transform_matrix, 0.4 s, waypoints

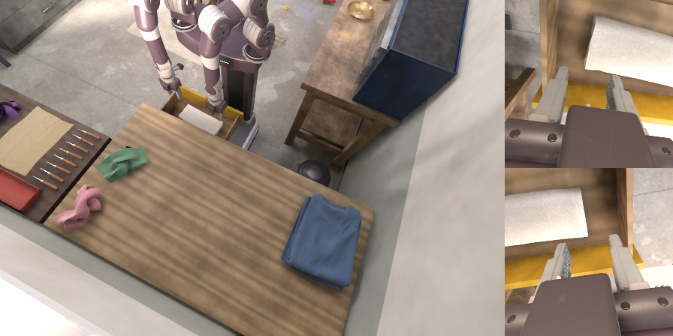R 280 -176 845, -3 -1 -100, -1 -100 1, 49. L 290 89 842, 1 0 -100, -1 -100 0, 48. Base. Camera 876 496 1884, -36 -10 -93, -43 90 7
right matrix: 1.000 -0.008 -0.027 0.280 -0.008 -1.000 -0.008 -0.176 -0.027 0.008 -1.000 0.845; gripper: 0.049
left matrix: 1.000 -0.013 0.005 0.290 -0.013 -1.000 0.000 0.089 0.005 0.000 -1.000 0.842; gripper: 0.048
base: 0.000 0.000 0.000

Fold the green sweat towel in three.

right matrix: 0.991 0.130 -0.024 0.300 0.130 -0.991 0.029 -0.177 -0.020 -0.032 -0.999 0.856; gripper: 0.041
left matrix: 0.999 -0.052 -0.010 0.306 -0.053 -0.998 -0.043 0.089 -0.007 0.044 -0.999 0.855; gripper: 0.040
